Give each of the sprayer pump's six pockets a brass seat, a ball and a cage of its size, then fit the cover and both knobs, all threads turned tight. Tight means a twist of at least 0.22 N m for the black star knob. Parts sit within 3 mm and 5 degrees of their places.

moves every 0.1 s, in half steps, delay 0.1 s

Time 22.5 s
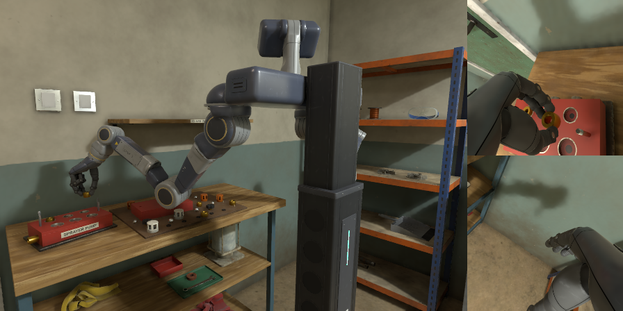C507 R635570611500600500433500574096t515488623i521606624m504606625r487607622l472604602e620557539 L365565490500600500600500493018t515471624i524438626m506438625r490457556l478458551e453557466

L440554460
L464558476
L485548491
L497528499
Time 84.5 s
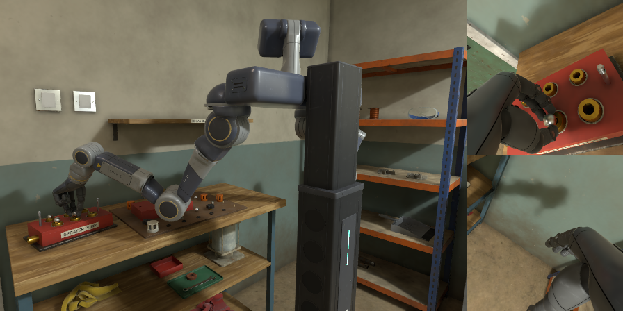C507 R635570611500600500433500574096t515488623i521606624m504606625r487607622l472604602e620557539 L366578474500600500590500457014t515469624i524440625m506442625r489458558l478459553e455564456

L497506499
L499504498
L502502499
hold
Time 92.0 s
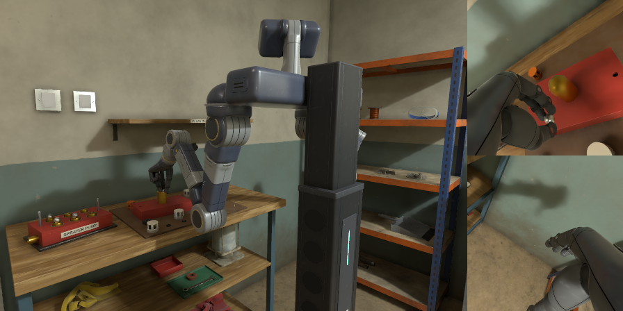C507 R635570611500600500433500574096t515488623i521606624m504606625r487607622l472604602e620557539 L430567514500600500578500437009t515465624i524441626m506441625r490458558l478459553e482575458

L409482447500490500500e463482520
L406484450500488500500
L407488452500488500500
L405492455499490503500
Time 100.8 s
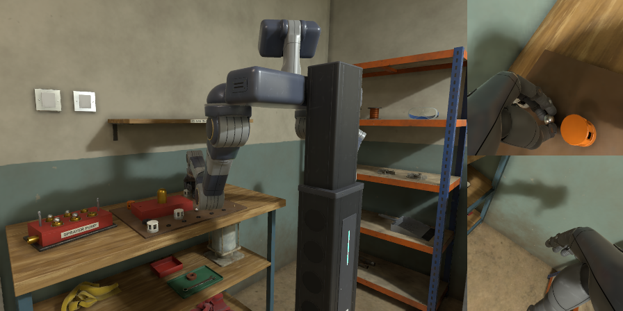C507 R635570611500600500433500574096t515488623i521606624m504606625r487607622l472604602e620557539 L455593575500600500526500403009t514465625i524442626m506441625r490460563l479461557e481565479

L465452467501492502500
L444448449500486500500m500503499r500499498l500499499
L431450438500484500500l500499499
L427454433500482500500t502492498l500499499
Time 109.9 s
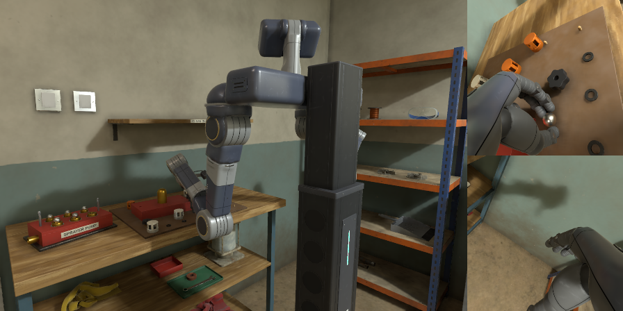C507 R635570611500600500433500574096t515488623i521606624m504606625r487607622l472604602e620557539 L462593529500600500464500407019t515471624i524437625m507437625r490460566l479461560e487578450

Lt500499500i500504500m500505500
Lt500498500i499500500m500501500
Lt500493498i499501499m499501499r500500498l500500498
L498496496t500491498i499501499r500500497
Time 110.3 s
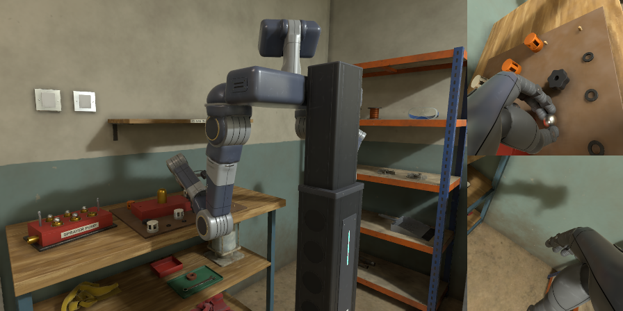C507 R635570611500600500433500574096t515488623i521606624m504606625r487607622l472604602e620557539 L463592529500600500464500407015t515470625i524440625m507441626r490460566l479461560e487578450

L492478490500496500500i500504499m500504499l501500497
L480456484500492500500m500505498r500500497
L460448467500484500500i499505499r500500497l501500497
L440454449500474500500
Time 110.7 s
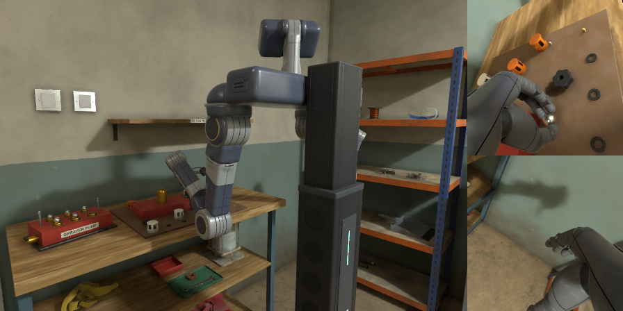C507 R635570611500600500433500574096t515488623i521606624m504606625r487607622l472604602e620557539 L460588527500600500467500406014t515468624i524439625m506440626r491460563l479461557e486577452

L425466440500468500500t501493498r499500497l500500498
L421474435500468500500
L421480435500468500500m500503499r500499498l500499498
L421482435500466500500
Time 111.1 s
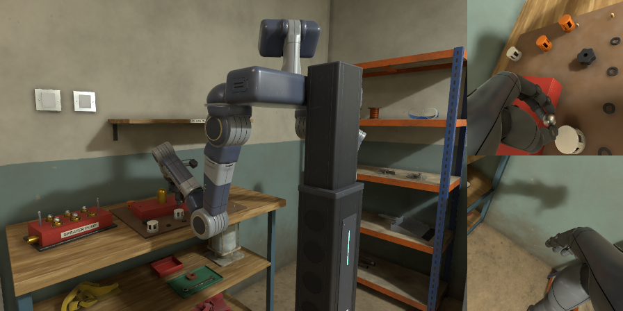C507 R635570611500600500433500574096t515488623i521606624m504606625r487607622l472604602e620557539 L446580516500600500488500401014t515469624i523440625m506440625r490460559l479461554e483577452

L419482436500466500500e480494510
L419482436500466500500r499499499l500499499
L419482441500468500500
L415482442498466501500
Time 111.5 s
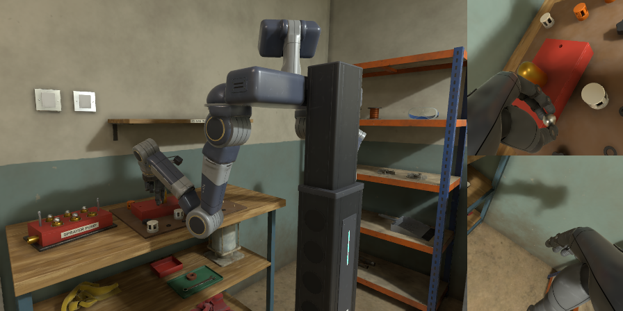C507 R635570611500600500433500574096t515488623i521606624m504606625r487607622l472604602e620557539 L428576502500600501513501401014t515468624i523440625m506440625r490459558l479460553e479576453

L412484445498466501500
L411486448500466500500
L408488456500464500500
L405490464500464500500
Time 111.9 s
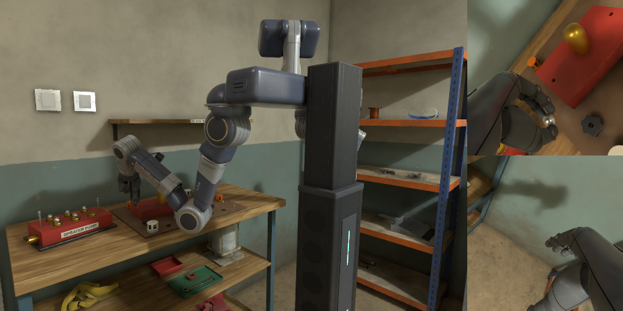C507 R635570611500600500433500574096t515488623i521606624m504606625r487607622l472604602e621557539 L409573491500600500538500408014t515468624i523440625m506440625r490459558l478459552e470573454

L401492476499464503500
L401498485499466503500
L406508493501468502500
L417520498501472502500
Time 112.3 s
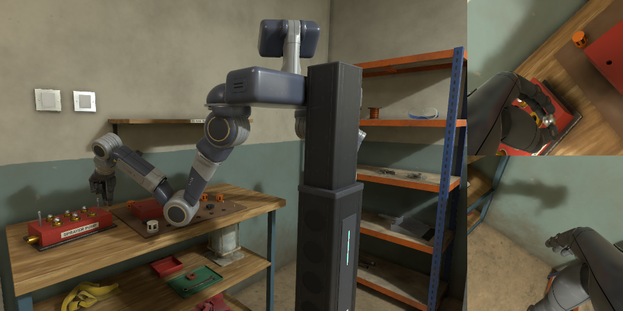C507 R635570611500600500433500574096t515488623i521606624m504606625r487607622l472604602e621557539 L388571485501600500561500421014t515468624i523440625m506440625r490459558l478459552e460567457

L444528500501482502500
L470528502501490502500
L489520500
hold
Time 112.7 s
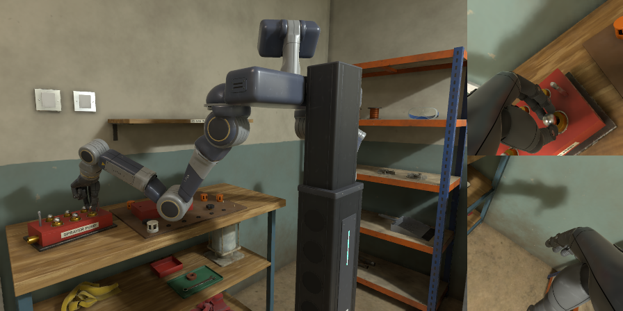C507 R635570611500600500433500574096t515488623i521606624m504606625r487607622l472604602e621557539 L375577485501600500572500431014t515468624i523440625m506440625r490459558l478459552e457564457

hold
L502498499
hold
hold
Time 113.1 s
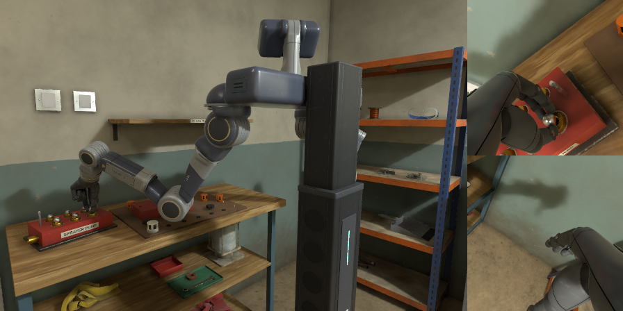C507 R635570611500600500433500574096t515488623i521606624m504606625r487607622l472604602e621557539 L375578485500600500572500431014t515468624i523440625m506440625r490459558l478459552e457565457

hold
L502500499
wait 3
L499502498
L499504498
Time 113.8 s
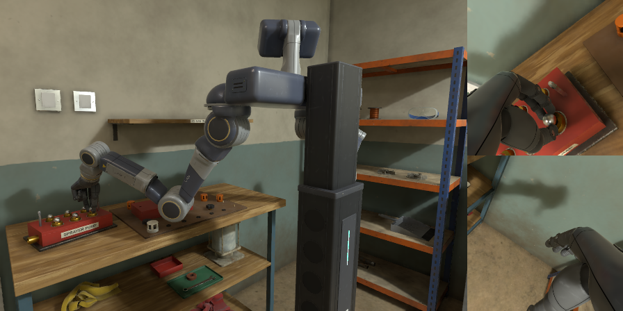C507 R635570611500600500433500574096t515488623i521606624m504606625r487607622l472604602e621557539 L375578486500600500572500431014t515468624i523440625m506440625r490459558l478459552e457565457

L499506498
Lt499493498i500504499r500499499
L500502496
hold
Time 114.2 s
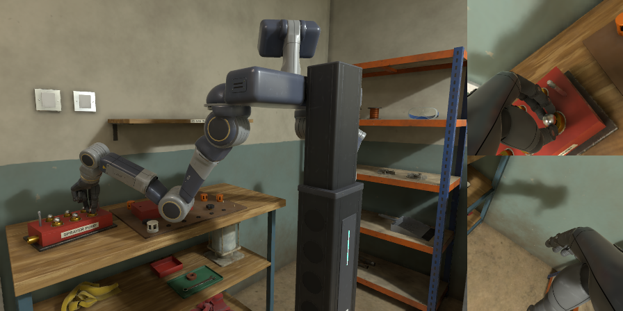C507 R635570611500600500433500574096t515488623i521606624m504606625r487607622l472604602e621557539 L375579486500600500572500431014t515468624i524440625m506440625r490458557l478459552e458565457

hold
hold
hold
Lt502493498
hold
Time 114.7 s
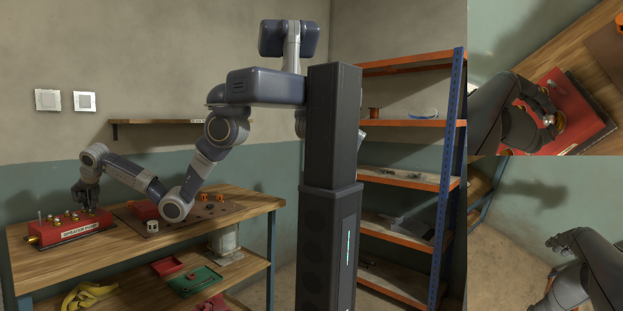C507 R635570611500600500433500574096t515488623i521606624m504606625r487607622l472604602e621557539 L375579485500600500572500431014t514468624i524440625m506440625r490458557l479459552e458565457

hold
L499502498500498500500t500496499i499502499m500502499
L499502498500494500500t499500500i500501500m500500501
L501500497500492500500t499501500i500498500m500498500
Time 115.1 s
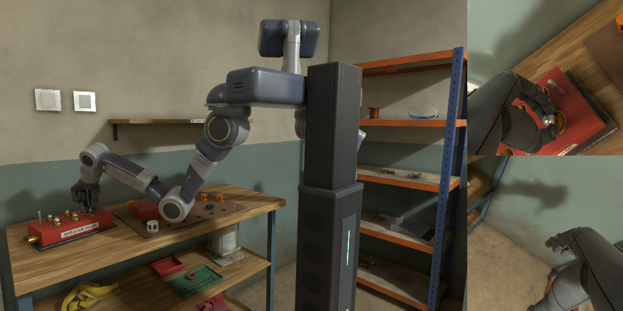C507 R635570611500600500433500574096t515488623i521606624m504606625r487607622l472604602e621557539 L374579485500600500573500432014t515469624i524440625m506441625r490458557l479459552e458565457

L501500497500492500500t500502500i500497500m500496500
L499500498500494500500t500503500i500496500m500495500
L499492498500494500500t500507500i500491500m500490500r500500502l500500502
L502468499t500513500i500486500m500482500
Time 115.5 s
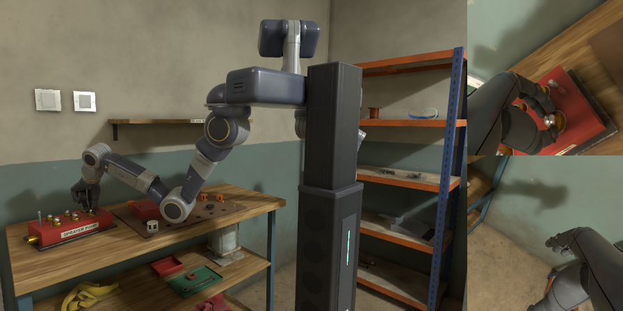C507 R635570611500600500433500574096t515488623i521606624m504606625r487607622l472604602e620557539 L374579485500600500577500436021t514472624i524436625m506436625r490458557l478459552e459565458

L502442504500498500500t501510500m500487500r500502506l500502505
L507420521m500494500r500501504
L513420542499498498500r500499504l500500503
L518456570500496500500t500501500r500500502l501500502
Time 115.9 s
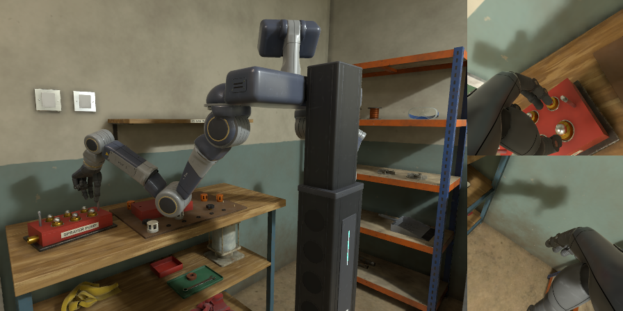C507 R635570611500600500433500574096t515488623i521606624m504606625r487607622l472604602e621557539 L375566489500600500578500437046t515483624i524423625m506422625r490459563l478461557e455562460

L523498592500494500500r500501503
L529526601500494500500
L529536601500494500500l500500501
L528542599500494500500
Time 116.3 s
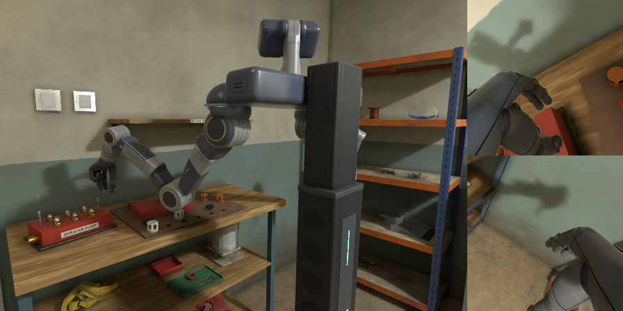C507 R635570611500600500433500574096t515488623i521606624m504606625r487607622l472604602e621557539 L381566509500600500580500441046t515484624i524423625m506422625r490460566l479461559e456560467

L525542598502494499500
L524544594502494499500
L523542588501494502500
L520538570
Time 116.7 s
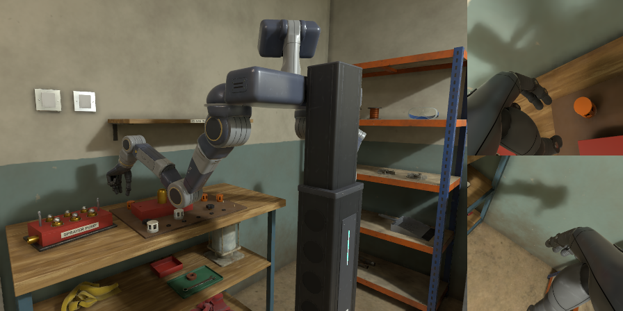C507 R635570611500600500433500574096t515488623i521606624m504606625r487607622l472604602e621557539 L386575530501600500583499444046t515484624i524423625m506422625r490460566l478461559e461560473

L515532546
L506518519502498499500
L502504504
hold
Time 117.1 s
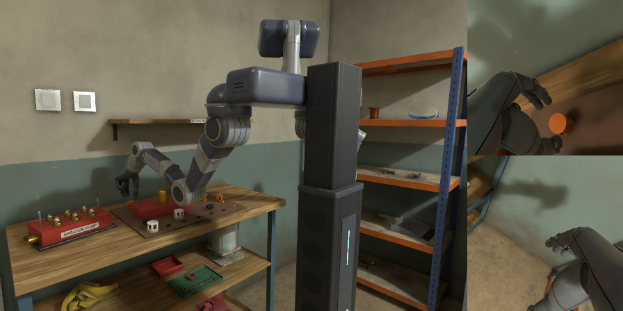C507 R635570611500600500433500574096t515488623i521606624m504606625r487607622l472604602e621557539 L389581539500600500584500446046t515484624i524423625m506422625r490460566l478461559e464559476

hold
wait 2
L501518497t500495500i500505500m500505500
L501532497
L501534497t500495500i500505500m500505500
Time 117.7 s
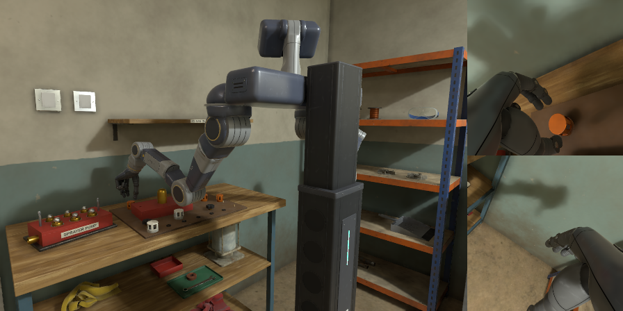C507 R635570611500600500433500574096t515488623i521606624m504606625r487607622l472604602e621557539 L389582540500600500584500446044t515483624i524424625m506423625r490460566l478461559e464559476

L498524496t500496500i500505500m500505500
L498512496t500496500i500505500m500505500
Lt500496500i500505500m500505500
L501500497t500496500i500505500m500505500
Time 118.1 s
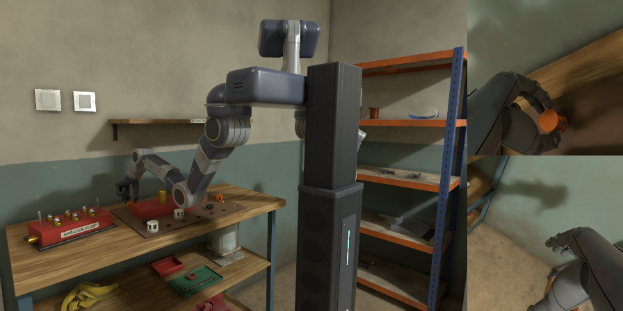C507 R635570611500600500433500574096t515488623i521606624m504606625r487607622l472604602e621557539 L389588539500600500584500446031t515477624i524431625m506430625r490460566l478461559e465561475

Lt500498500i500506500m500505500
Li499501500m500501500
Lt500493498i499502499m500501499r500500499
Lt501488497i499503498m500502498r500500497l501500497
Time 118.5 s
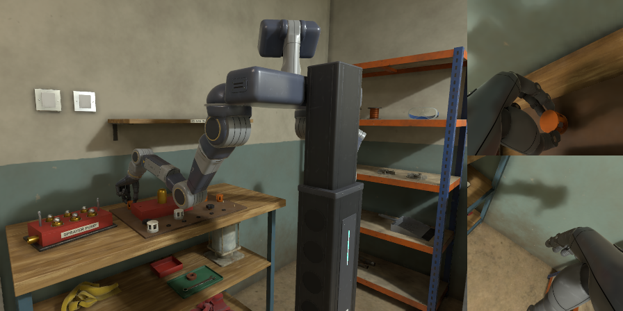C507 R635570611500600500433500574096t515488623i521606624m504606625r487607622l472604602e621557539 L389588539500600500584500446027t515477625i524435626m506434626r490460566l478461559e465561475

Li499505498m500504498
L498494496i499506499r500500497
L490476482500498500500m500505499r500500497l501500498
L479456465501496502500l501499498
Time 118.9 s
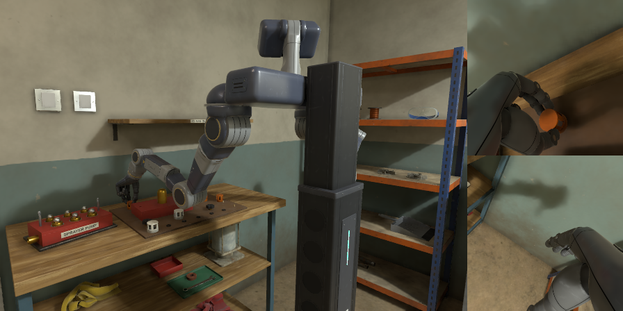C507 R635570611500600500433500574096t515488623i521606624m504606625r487607622l472604602e621557539 L389588539500600500584500446026t515474624i524434625m506434625r490460563l479461557e465561475

L465448443501492502500r500500497l500500498
L453448422500488500500l500500498
L444452413499486498500r500499497l500500498
L443458411500486500500
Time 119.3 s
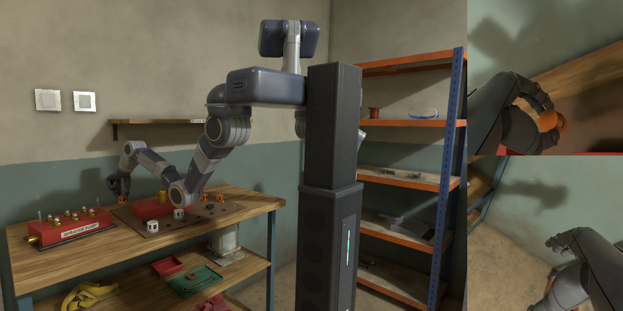C507 R635570611500600500433500574096t515488623i521606624m504606625r487607622l472604602e621557539 L382578528500600500587500451026t515474624i524434626m507434625r490460560l479461554e461560473

L443462409500486500500
L444468406500486500500r500499498l500499499
L441474405500486500500
L441480405500486500500
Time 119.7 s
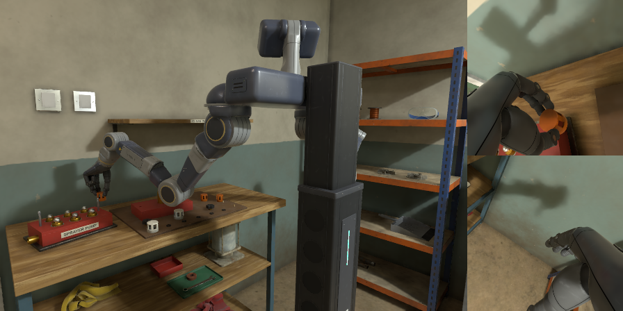C507 R635570611500600500433500574096t515488623i521606624m504606625r487607622l472604602e621557539 L369570509500600500592500460026t515474624i524434626m507434625r490459557l479460552e454556469

L440488403500486500500r499499499l500499499
L440494403500486500500
L441498405500488500500
L445502410498488501500
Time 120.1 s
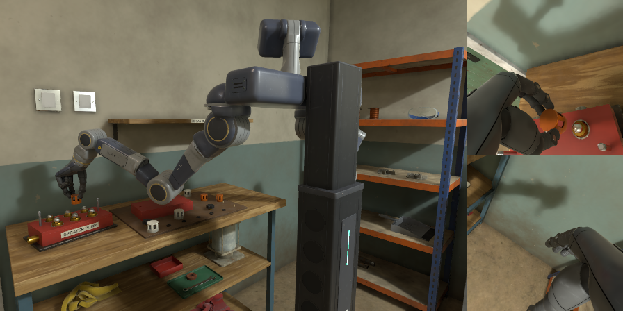C507 R635570611500600500433500574096t515488623i521606624m504606625r487607622l472604602e621557539 L356567488500600500595500470026t515474624i524434626m507434625r490458556l478459551e446552464

L455508428499490503500
L469512450501492502500
L485506474
hold
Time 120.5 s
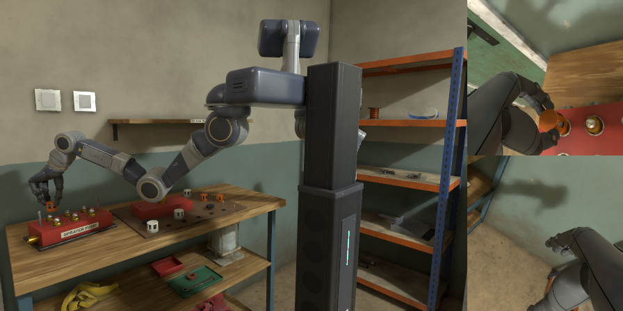C507 R635570611500600500433500574096t515488623i521606624m504606625r487607622l472604602e621557539 L346568473500600500597500477025t515474624i524434626m507434625r490458556l478458551e441549458

L502500499
hold
hold
hold
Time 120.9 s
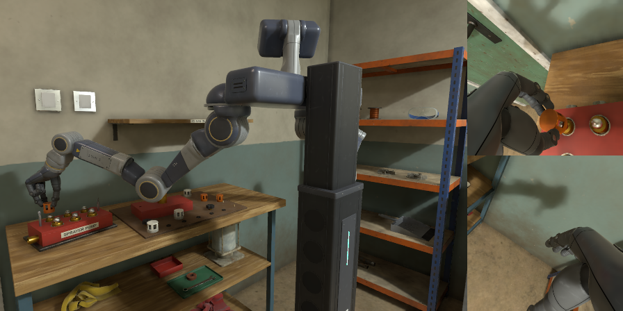C507 R635570611500600500433500574096t515488623i521606624m504606625r487607622l472604602e621557539 L346569472500600500598500478025t515474624i524434626m507434625r490458556l478458551e441549458

L502510499
L502520499
L500528500
L500526500
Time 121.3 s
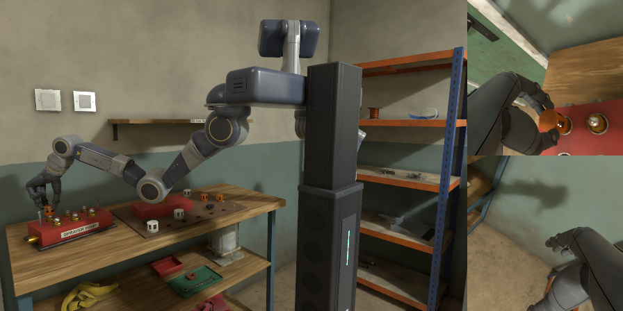C507 R635570611500600500433500574096t515488623i521606624m504606625r487607622l472604602e621557539 L346572472500600500598500478025t515474624i524434626m507434625r490458556l478458551e442550458

L501522497
L501514497
L501508497
hold
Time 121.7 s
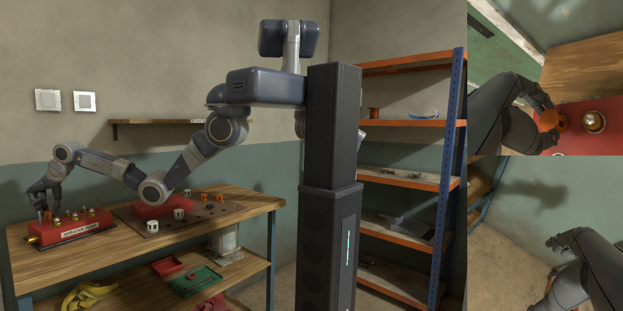C507 R635570611500600500433500574096t515488623i521606624m504606625r487607622l472604602e621557539 L346576472500600500598500478025t515474624i524434626m507434625r490458556l478458551e443552457

hold
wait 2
Lt500493499i500505499m499504499r500499500
L501496497t500498500i500502500m500501500r500499500
L501494497t500501500i500499500m500499500r500501500
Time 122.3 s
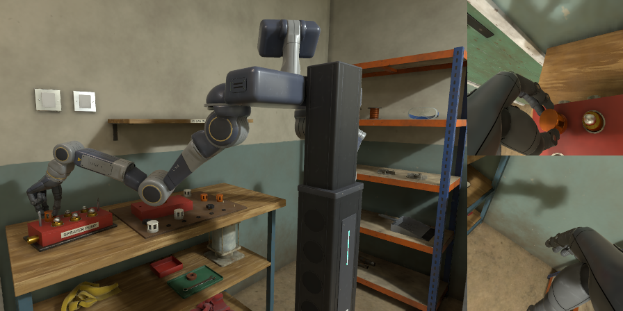C507 R635570611500600500433500574096t515488623i521606624m504606625r487607622l472604602e621557539 L346576472500600500598500478026t515474624i524434626m506434625r490458556l478458551e443552457

L502490499t500502500i500497500m501497500r500501500
L508472499t500503500i500496500m500496500
L523456499500502500500t500504500i500495500m500496500
L555458503500508500500t500511500i500488500m500489500r500500503l500500503e521516513
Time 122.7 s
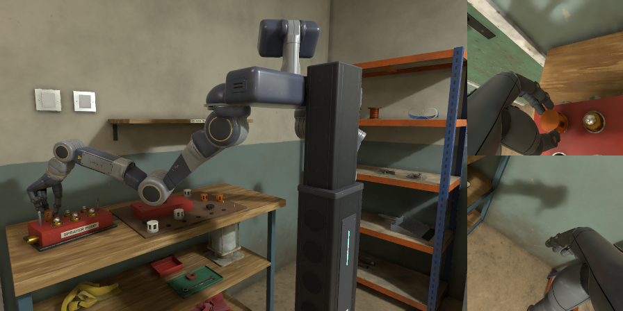C507 R635570611500600500433500574096t515488623i521606624m504606625r487607622l472604602e621557539 L346573472500600500598500478031t515477624i524431626m507431625r490458556l478458551e443551457

L585472506499512498500t500508500m500490500r500501503l500501503
L600490506499512498500i500493499r500501507l501502506
L606506506499512498500l501501503
L606514506501514497500l500500503
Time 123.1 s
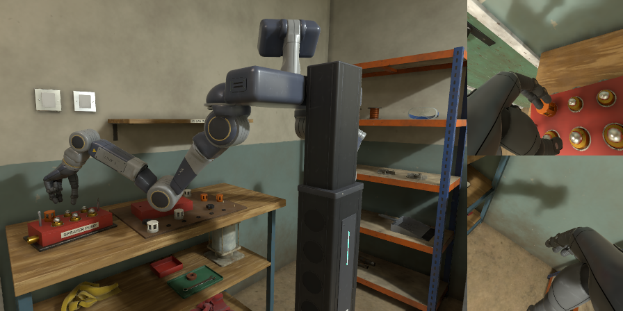C507 R635570611500600500433500574096t515488623i521606624m504606625r487607622l472604602e620557539 L362567474499600500596501471051t515486624i524420626m507420626r490459560l478460555e450558459

L606518504501514497500r500500502l500500502
L606520504499514498500r500500502
L606520506499512498500r500500502
L605520508501512497500l501500501
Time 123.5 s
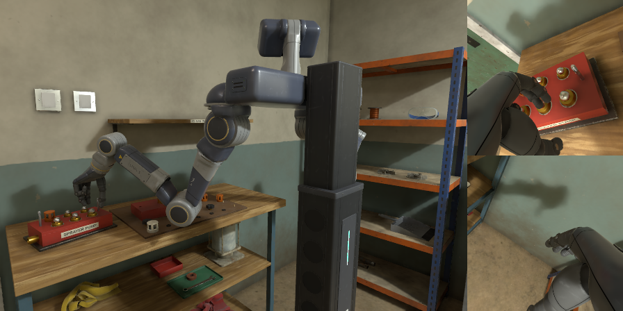C507 R635570611500600500433500574096t515488623i521606624m504606625r487607622l472604602e620557539 L385570475499600500592501462052t515486624i524419625m507420626r490459564l478460558e465570456

L604520506501514497500
L604520505499514498500
L604522505500514500500l500501501
L602522505501512497500
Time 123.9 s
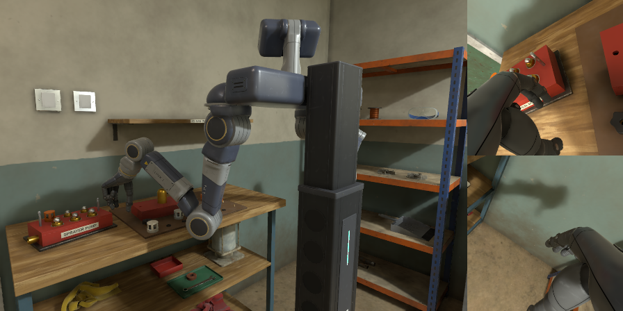C507 R635570611500600500433500574096t515488623i521606624m504606625r487607622l472604602e620556539 L408574477499600500588500453052t515486624i524419625m507420626r490459566l479460559e482577450

L596522506501512497500
L573524504499510498500
L550522501499506498500
L525512498502504499500
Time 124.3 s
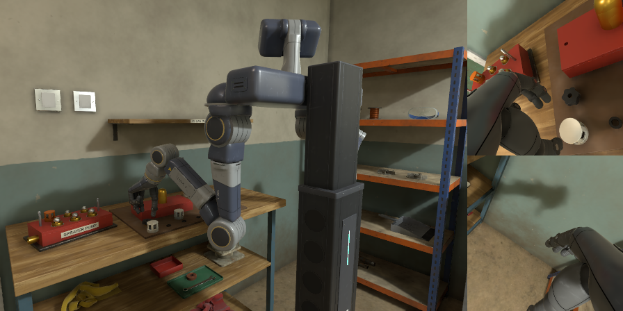C507 R635570611500600500433500574096t515488623i521606624m504606625r487607622l472604602e620556539 L428579479499600499584500446052t515486624i524419625m507420626r490459566l478461560e499580438

hold
L499500498
hold
L499504498t500496500i500504500m500505500
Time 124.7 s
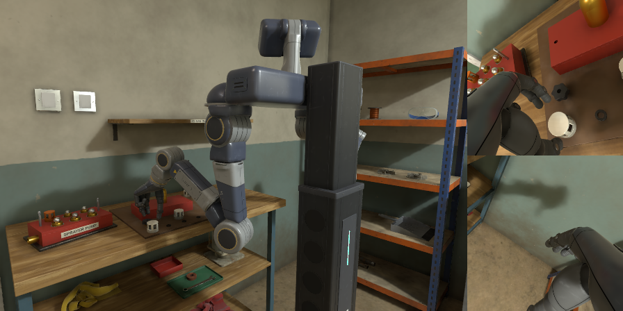C507 R635570611500600500433500574096t515488623i521606624m504606625r487607622l472604602e620557539 L431580479500600500583500444052t515486624i524419625m507420626r490459566l478461560e502580435

L498520496t500495500i500505500
L498534496t500495500i500505500m500505500
L498534496t500496500i500505500m500505500
L499526498t500496500i500505500m500505500
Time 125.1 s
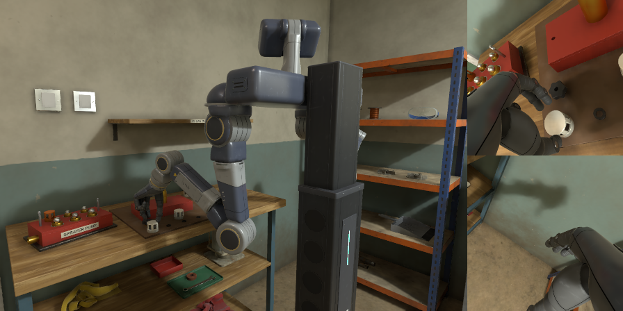C507 R635570611500600500433500574096t515488623i521606624m504606625r487607622l472604602e620557539 L431584479500600500583500444043t515482624i524424625m506425626r490459566l478461560e505579433

L499514498t500496500i500504500m500506500
Lt500496500i500504500m500506500
Lt500499500i500504500m500503500
Lt500500499i500504500m500500499
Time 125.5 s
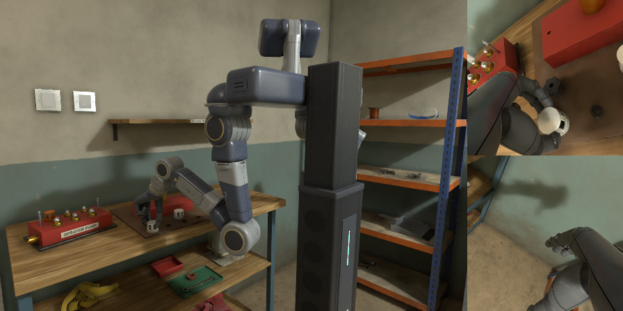C507 R635570611500600500433500574096t515488623i521606624m504606625r487607622l472604602e620557539 L431588479500600500583500444034t515479625i524429625m506431626r490459566l478461560e507579431

Li500504500
Lt501494499i499500500m500503499l500500499
Lt501489499i499501500m500506499r500500498l501499498
Lt501492499m500504499r500500497l501500497
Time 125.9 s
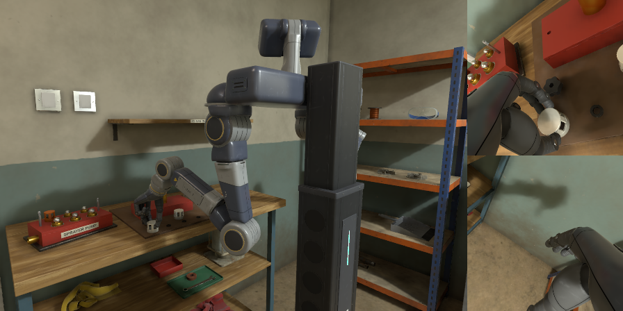C507 R635570611500600500433500574096t515488623i521606624m504606625r487607622l472604602e620557539 L431588479500600500583500444033t515480624i524432625m506431625r490459566l478461560e507579431

L498496496500498500500t500492499i500503499m500505499r500500497l501500497
L489480494500492500500i500504499r500500497
L475464493500484500500r500500497l501500498
L457464490500476500500r500500497l500499498
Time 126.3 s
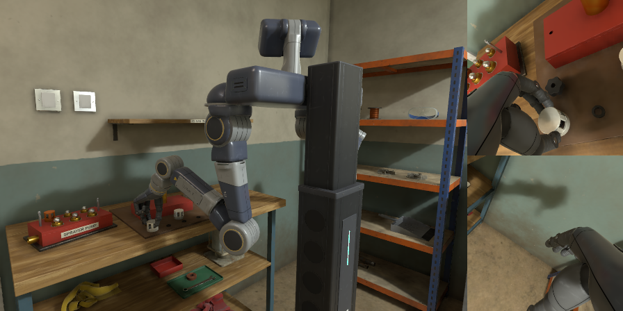C507 R635570611500600500433500574096t515488623i521606624m504606625r487607622l472604602e620557539 L430586479500600500584500446032t515478624i524431625m507431626r490460562l479461556e506579432

L444470486500468500500r500500497l500499498
L439476484500464500500l500499498
L439480484500464500500t500491498m499505498r500499498l500499498
L439480484500464500500r500499498l500499498
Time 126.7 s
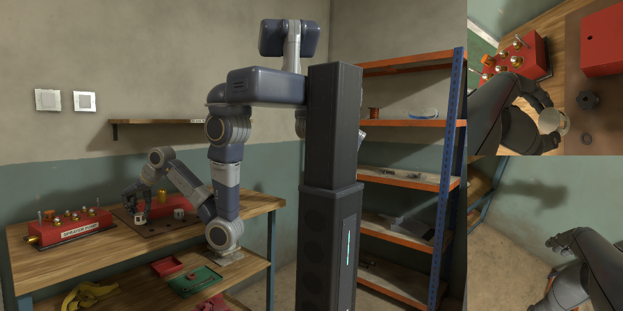C507 R635570611500600500433500574096t515488623i521606624m504606625r487607622l472604602e620557539 L419579476500600500594500466032t515478624i524431625m507432626r490460559l479460554e495580442

L439480484500462500500m500506498
L439482484500462500500r500499498l500499499
L439482484500464500500l500499499
L439482484498464501500i499504499r499499499
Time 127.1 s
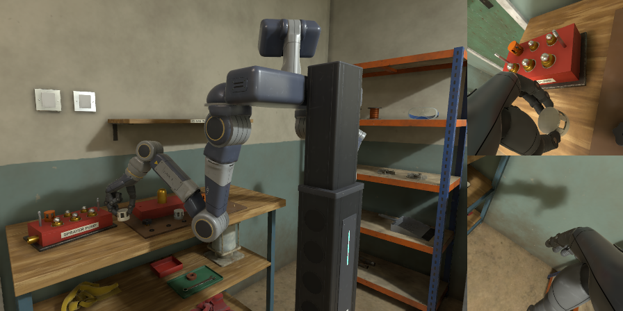C507 R635570611500600500433500574096t515488623i521606624m504606625r487607622l472604602e620557539 L406575474501600500600500494031t515478624i524431625m506432625r490459557l478459552e483577450

L439482484498464501500t500491499r499499499
L439482484501464502500t500490498
L439482484501464502500
L439482484500464500500
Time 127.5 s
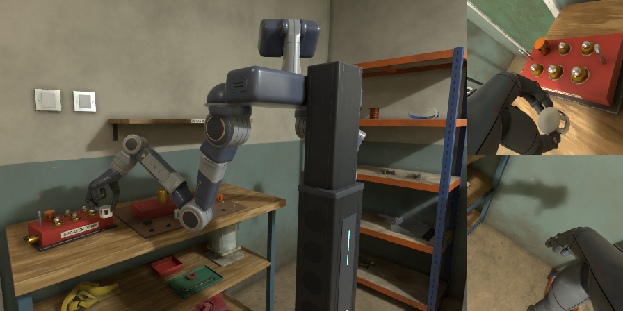C507 R635570611500600500433500574096t515488623i521606624m504606625r487607622l472604602e620557539 L392572471500600500598500521031t515478624i524432625m507432625r490457556l478458551e472572458

L439484484500464500500
L438486482499464503500
L439488484499464503500
L439490484500464500500
